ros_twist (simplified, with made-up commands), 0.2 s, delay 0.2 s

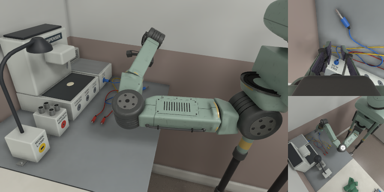R 618 -403 83, 34 -32 -88, -7 93 -36, 28. Base. Camera 528 458 503, 3 -85 -53, -99 -8 8

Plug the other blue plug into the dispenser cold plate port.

twist: {linear: {x: -0.061, y: 0.005, z: -0.037}, angular: {x: 0.29, y: 0.73, z: 1.11}}
gripper: {position: 0.028}
cmd_vel: {linear: {x: 0.000, y: 0.000}, angular: {z: 0.00}}
